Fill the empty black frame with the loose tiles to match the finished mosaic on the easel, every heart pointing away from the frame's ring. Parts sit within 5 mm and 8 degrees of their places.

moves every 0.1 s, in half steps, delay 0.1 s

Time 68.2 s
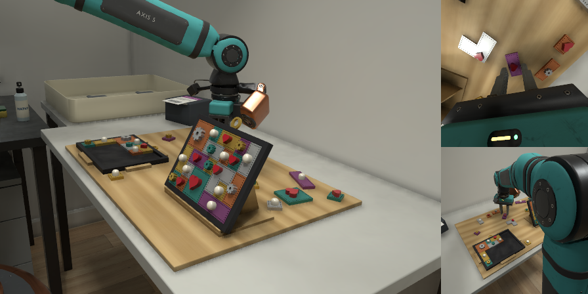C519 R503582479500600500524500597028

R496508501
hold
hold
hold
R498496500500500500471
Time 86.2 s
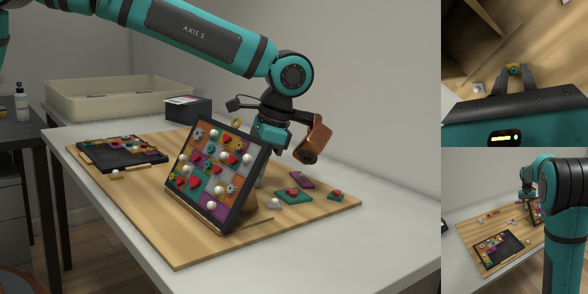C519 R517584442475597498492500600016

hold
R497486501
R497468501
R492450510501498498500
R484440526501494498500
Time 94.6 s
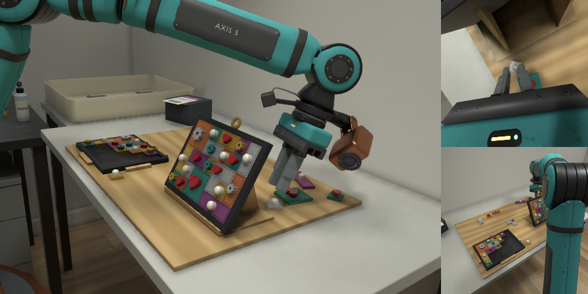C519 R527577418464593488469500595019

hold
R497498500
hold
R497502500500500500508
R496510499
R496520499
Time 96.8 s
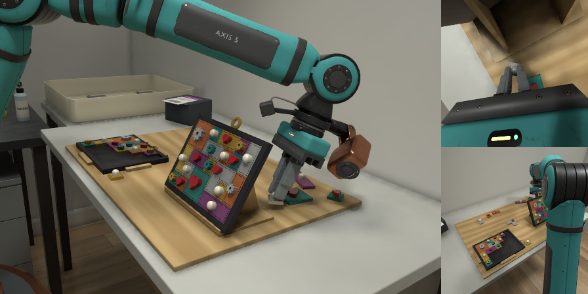C519 R526578419464593488468500595012

R463454587500486500500
R452464603500484500500
R444472607500482500500
R437476604501484499500
R432480600503484500500
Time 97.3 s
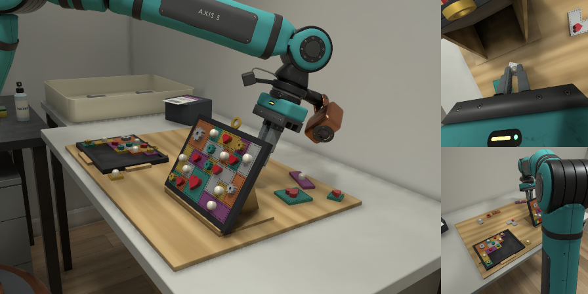C519 R516569441466593483457501590012

R425482597503484500500
R422486594501484502500
R415486590500484500500
R411488585500484500500
R405490581502482499500
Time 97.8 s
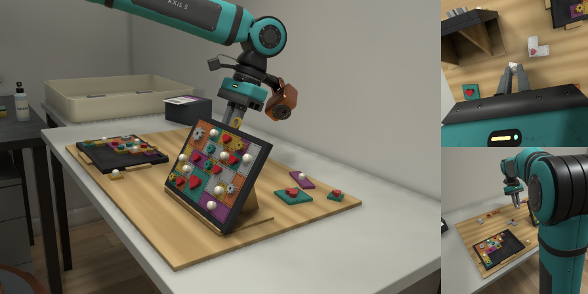C519 R499566463469593479445501584012

R402492576503482501500
R397492570501484502500
R394494565501484502500
R391496559500484500500
R388498553502484499500
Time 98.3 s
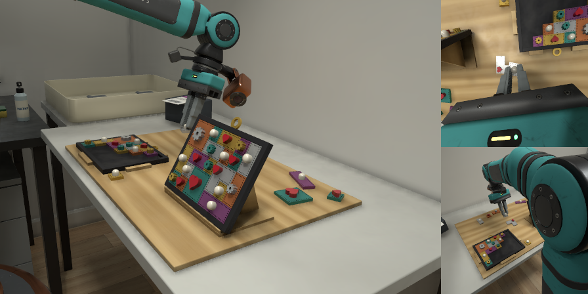C519 R476565480472593475434500575012

R386500548502484499500
R383502542503484501500
R380506535501484502500
R378510528501484502500
R381514521501484502500
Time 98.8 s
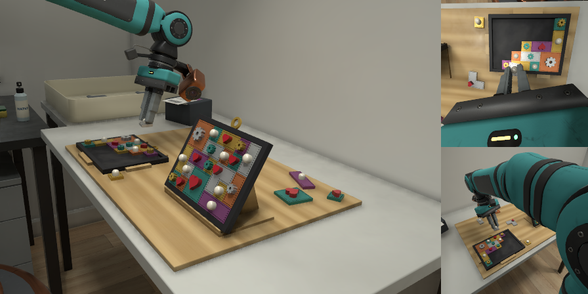C519 R449566490476593471424501565012

R388520515502484501500
R405526509502488499500
R429532503500492500500
R457534500500496502500
R481532498
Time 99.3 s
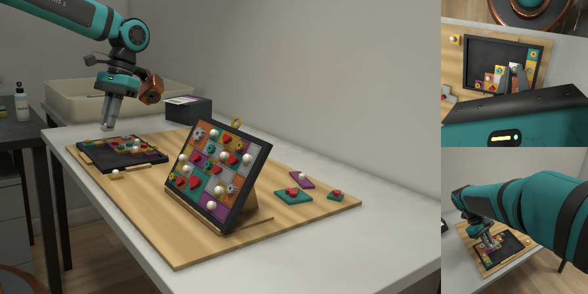C519 R427572493479593469417501556012

R493526497
R498520498
R500516500
R500512500
R500506498
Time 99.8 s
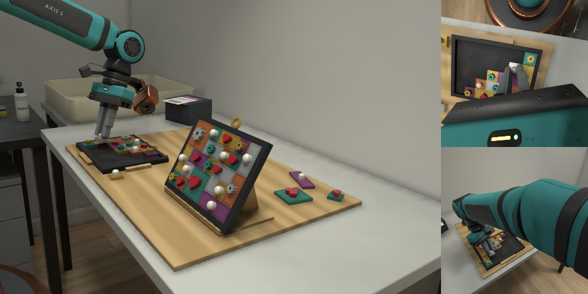C519 R425578493478593469417499556012

R498502498
hold
hold
hold
R500504498
R497508496500498498500
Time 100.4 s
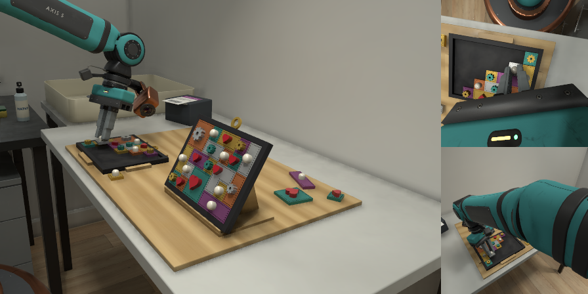C519 R425579493478593469417499556012

R497512496
R498510498
R501508504
R499506506
R499504506
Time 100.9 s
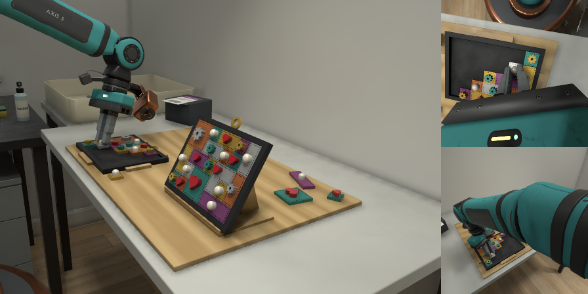C519 R425582494479593469417500556012

hold
hold
hold
R500498498500500500510
R500498498500500500505
hold
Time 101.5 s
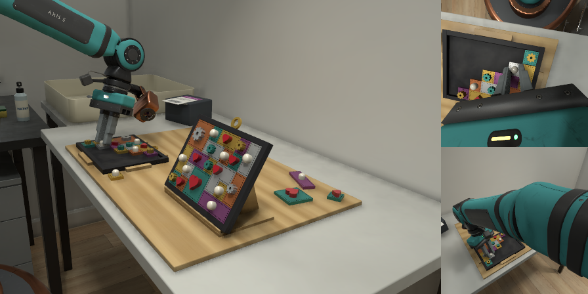C519 R425583494479593468417500556017

R498498500
hold
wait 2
R498480498
R502460500502500500500
R516442501504498499500
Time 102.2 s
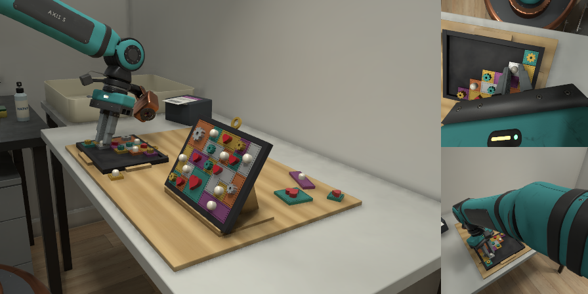C519 R425581494479593469417500556017

R535440503505496497500
R565446509507492494500
R590458512511490494500
R605470515513488493500
R609478514512488491500
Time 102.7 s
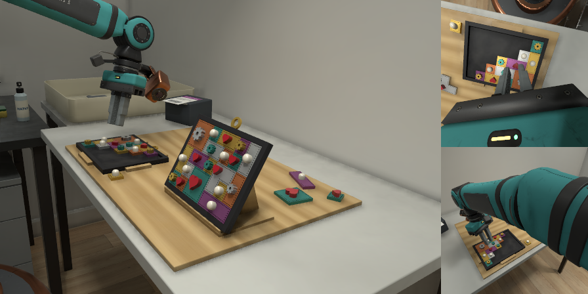C519 R439569496484595474414499551017

R610484515512488491500
R612488517514488491500
R614494516515488493500
R612496515515488493500
R613502516513488493500
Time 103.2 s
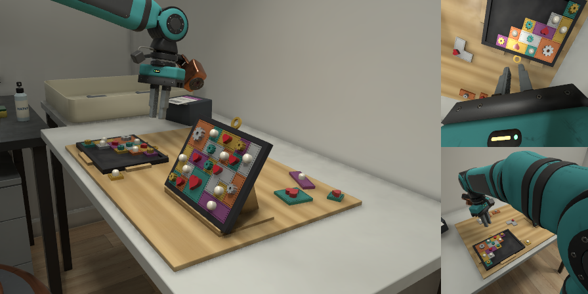C519 R465566500491598483410499543017

R611504516515488492500
R611510516515488492500
R609514516515488492500
R604524516513488494500
R593532514513490494500
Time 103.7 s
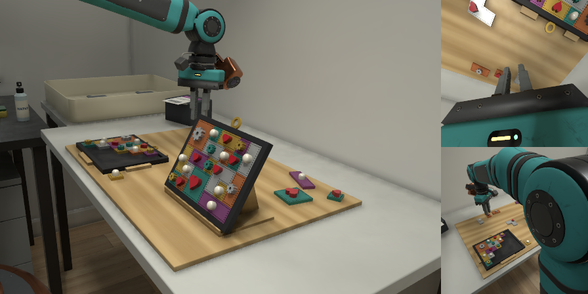C519 R492568504497600494406499533017

R567540511511492495500
R541540507
R518530503503498497500
R505516503
R498504501
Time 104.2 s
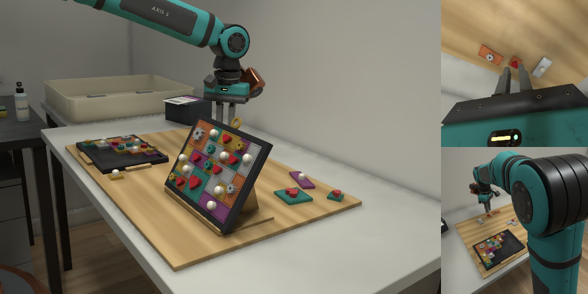C519 R505577506499600500404499529017

hold
hold
hold
R496508501500498500511
R496516501
R497524503
